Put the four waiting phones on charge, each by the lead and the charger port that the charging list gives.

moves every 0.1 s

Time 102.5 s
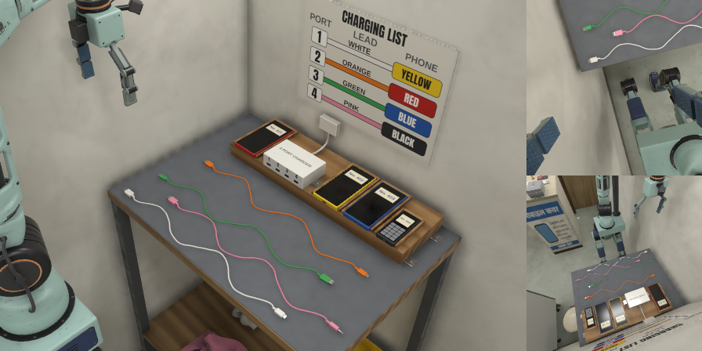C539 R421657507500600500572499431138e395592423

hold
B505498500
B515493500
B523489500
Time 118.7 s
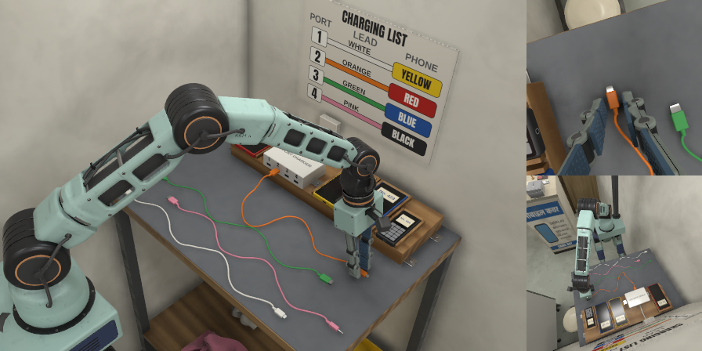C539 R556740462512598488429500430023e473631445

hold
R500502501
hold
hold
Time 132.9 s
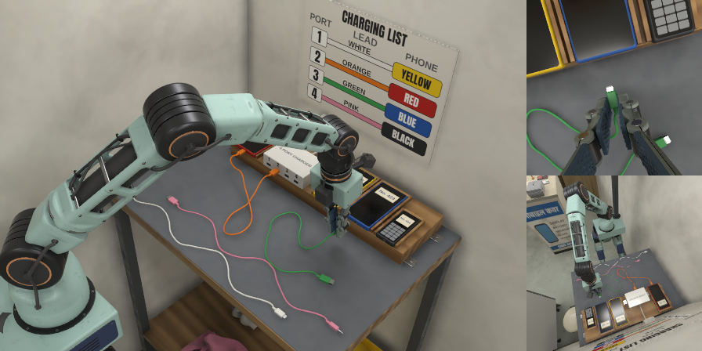C539 R544728479512599512571500430011e469621428

R516505509501501500500
R513503509
R510502508500500499500
R508501507
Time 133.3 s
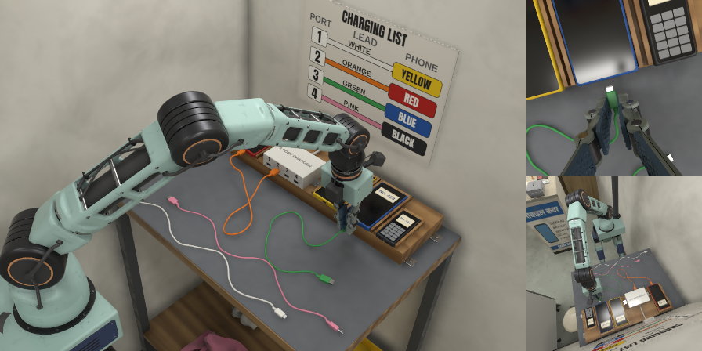C539 R550729483512598512571500429011e473626431

R507500506
R506500505
R505500505
R506500507
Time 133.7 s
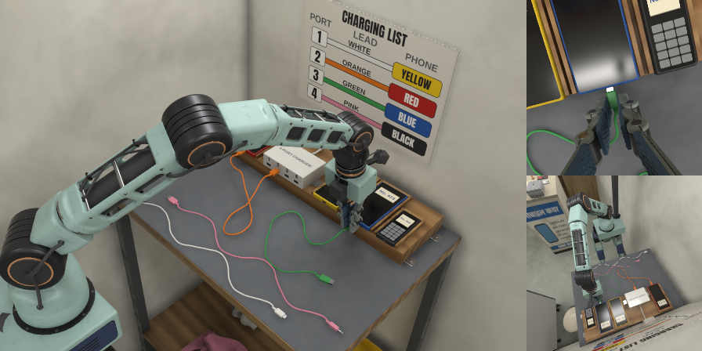C539 R552729485512599512571500429011e475629432

R508500510
R508500509
hold
hold
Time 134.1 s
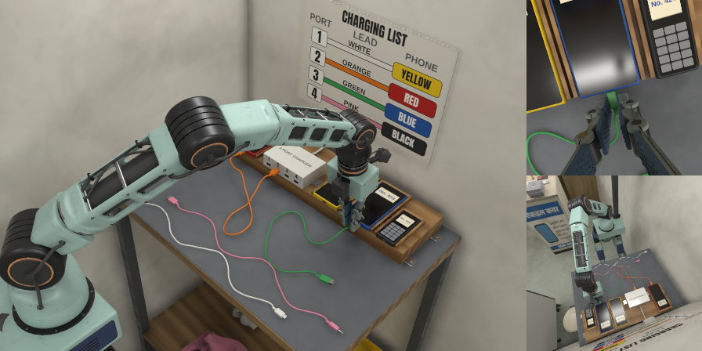C539 R553729486511599511571500429011e476631434

R503500503
R500500501502500498510
R500500500501500499505
hold
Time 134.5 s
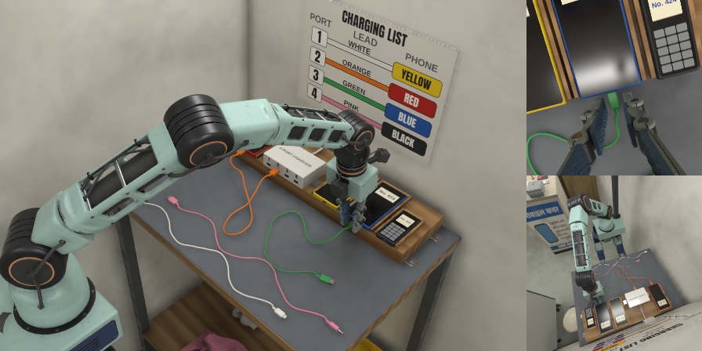C539 R553729486512599512571500429019e475629433

hold
R500498500
R499491499e499497495
R498484498501501500500
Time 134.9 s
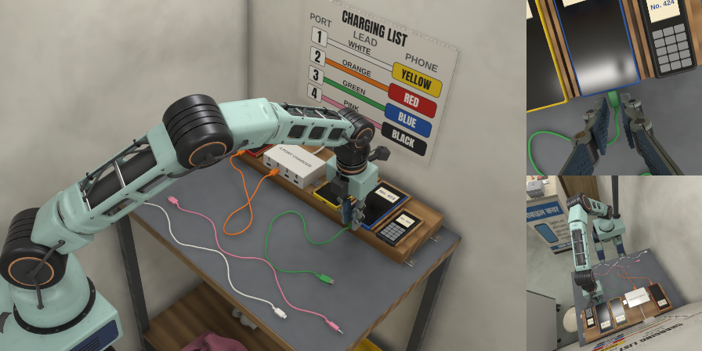C539 R553727486512598512571500429016e475629432

R497483497500505500500
R496486496500509500523
R495486494500514500500
R493485489500517500500
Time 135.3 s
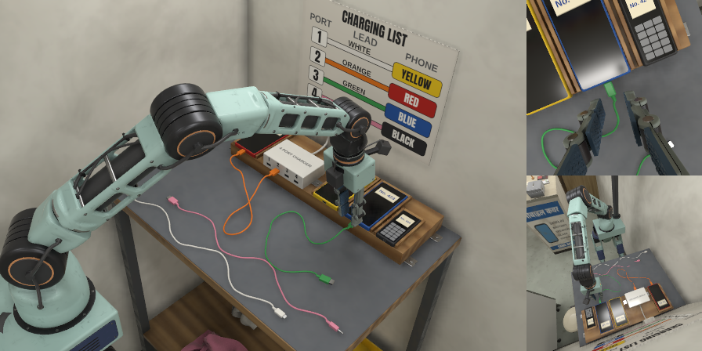C539 R551721484514598511561500420029e471623432

R491486487500518500500
R491489485500519501500
R491492482500519501500
R491497481500518500500
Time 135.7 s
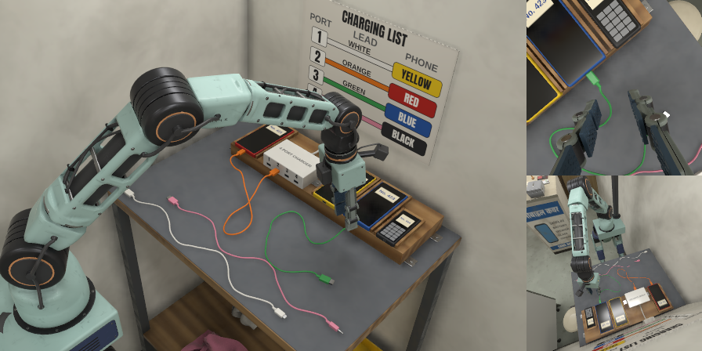C539 R547716476517598506532500405040e464616431

R490501481500518500500
R490504481499518501500
R491506481499518501500
R491508482500519500500
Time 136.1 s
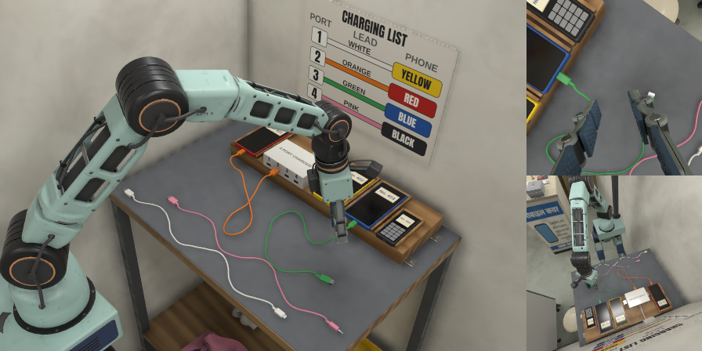C539 R543717468517598501508500400040e459612431

R491509482500519500500
R491511483500518501500
R492511483500518500500
R492511483500518500500
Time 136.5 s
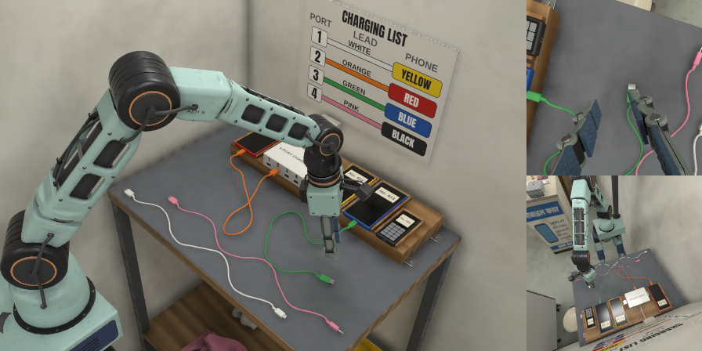C539 R539722461517598497479501402040e456610432

R493510486500518500500
R494510488499518501500
R495507491499515501500
R497505494500511500500
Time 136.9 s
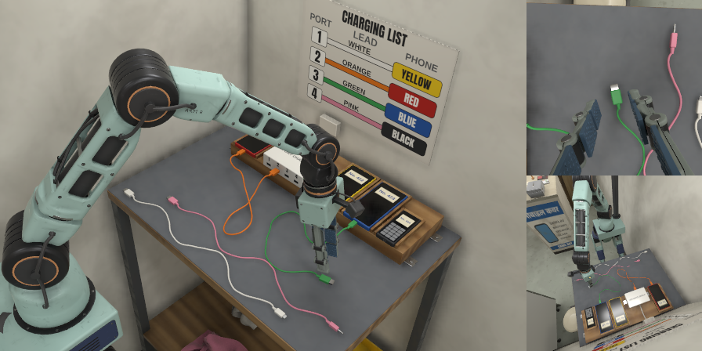C539 R536726455515599492453500412040e455610434

R499502497500506500500
hold
hold
hold
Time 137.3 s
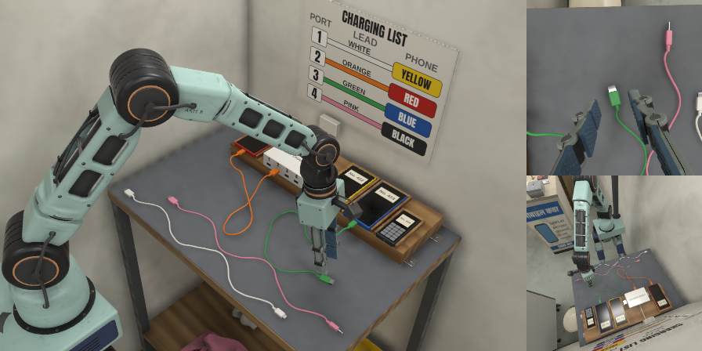C539 R536726455515599491450500414040e456610435

R498510502500499500488
R496520504e507505501
R497523503
R498520501
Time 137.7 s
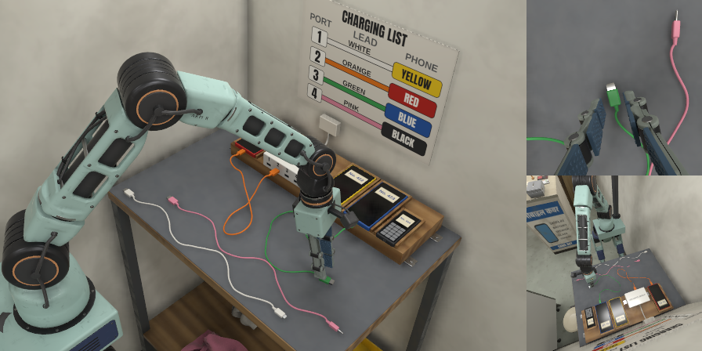C539 R534734456515599492450500413028e458612435

R499517501
R500514501
R500511500
R500507500
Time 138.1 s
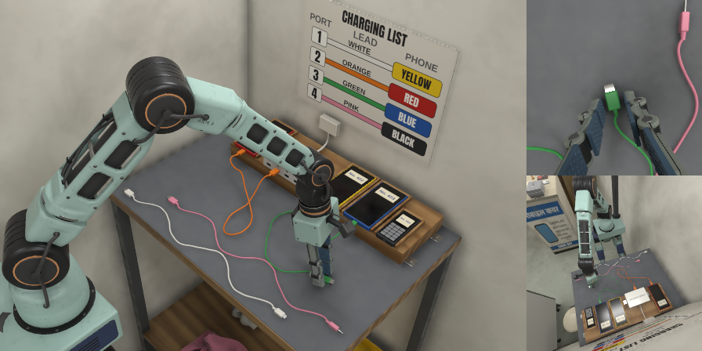C539 R534740456515599492451500413028e461615437

R500503500
hold
R500503500500500500473
hold
